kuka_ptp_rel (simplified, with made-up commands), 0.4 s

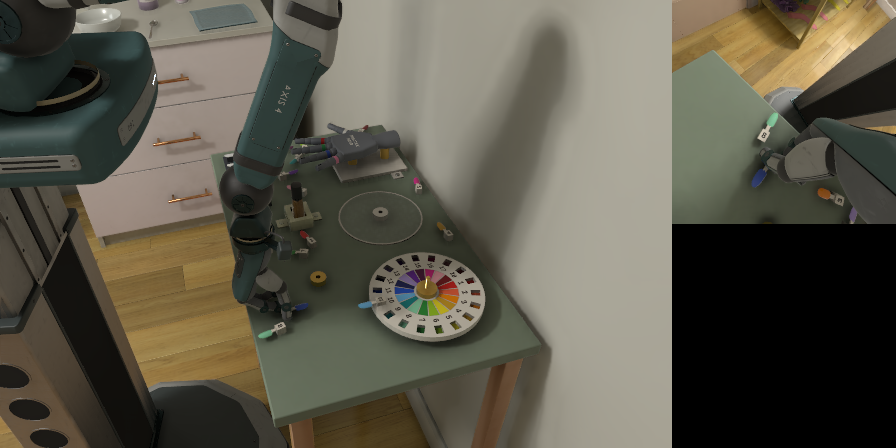R joints 4 70 133 -23 161, 320 -20 813, 58 15 -80, -77 -20 -60, 0, tips 46 50 116, 20 47 121, 6 33 82. Torso joints 824. Base. Camera 393 -664 1517, 2 77 -64, 100 -4 -2

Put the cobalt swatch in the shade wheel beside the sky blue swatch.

PTP_REL {A1 0.21, A2 -2.00, A3 1.53, A4 0.46, A5 -0.71}
SET_thumb({thumb_x -1.1, thumb_y -0.1, thumb_z 0.2})
SET_index({index_x 0.0, index_y 1.1, index_z 0.0})
